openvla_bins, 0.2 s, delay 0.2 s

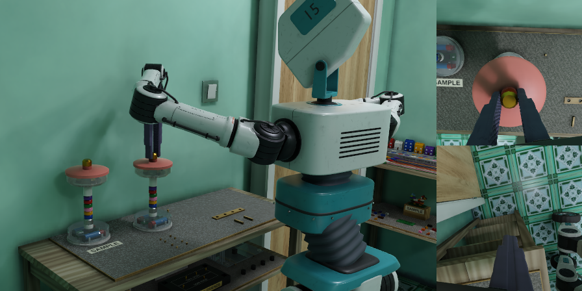R 340 123 1913, -3 98 21, 44 21 -87, 0. L -212 27 1570, -4 98 22, 56 -16 81, 26. Base. Camera 621, 3 -98 -21

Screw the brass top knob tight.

128 128 128 128 128 128 80 128 129 128 128 128 128 82 128 128 128
